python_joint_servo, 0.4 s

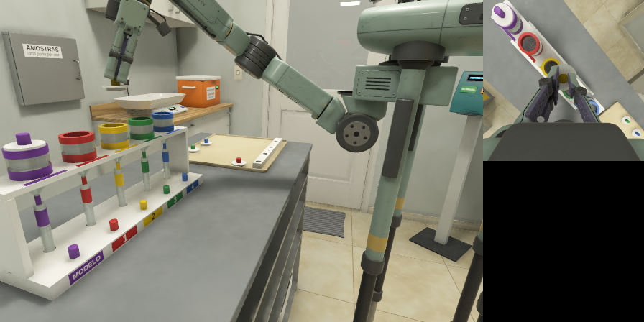R joints -14 120 -72 58 -77 101 -164, 625 482 327, 15 31 -94, 90 -43 0, 16. Torso joints 618. Base. Camera 22 837 343, 56 -77 -32, -80 -59 2
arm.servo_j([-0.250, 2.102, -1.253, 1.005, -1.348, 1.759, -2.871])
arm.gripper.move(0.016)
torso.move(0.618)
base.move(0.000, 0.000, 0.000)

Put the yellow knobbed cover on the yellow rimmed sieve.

arm.servo_j([-0.261, 2.029, -1.288, 1.151, -1.376, 1.665, -2.762])
arm.gripper.move(0.009)
